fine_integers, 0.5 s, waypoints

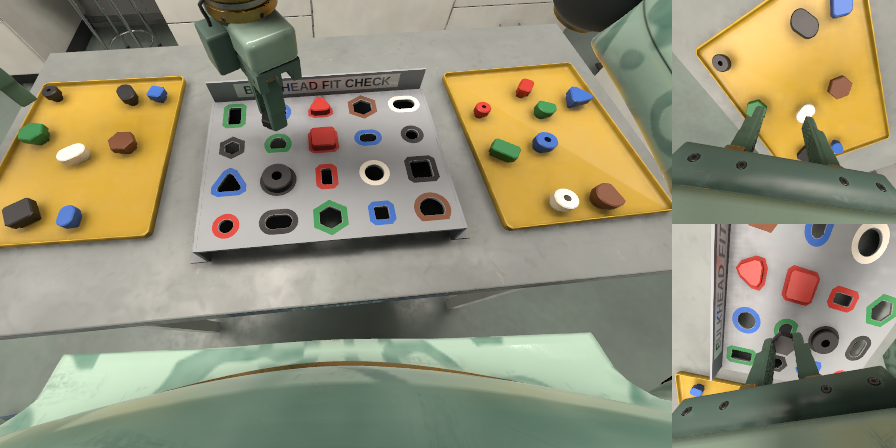R 470 72 101, 0 0 -100, -85 -53 0, 24. L 526 432 106, -1 -1 -100, -62 -79 1, 50. Base. Head -2 66. Camera 190 -2 358, 41 -2 -91, -4 -100 0
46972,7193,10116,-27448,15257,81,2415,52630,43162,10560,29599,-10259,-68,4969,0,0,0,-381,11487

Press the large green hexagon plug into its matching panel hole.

45960,13972,8061,-27667,14805,97,13,52566,48709,5959,29379,-10971,-42,4969,-4,0,0,-416,11450
